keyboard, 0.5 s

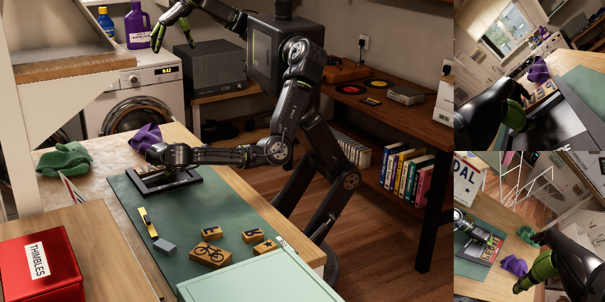R -172 390 1534, 0 100 0, -94 0 -34, 96, tips 15 -12 123, 21 106 124, 4 106 125, -13 107 122, -28 104 102. L -221 746 1392, -22 89 39, 42 45 -79, 26, tips 15 -18 124, 15 -75 125, 7 -43 74, -10 -40 66, -21 -39 60. Base. Camera 788, -1 44 90, 100 2 0

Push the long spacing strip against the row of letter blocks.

L> a7 w13 x1
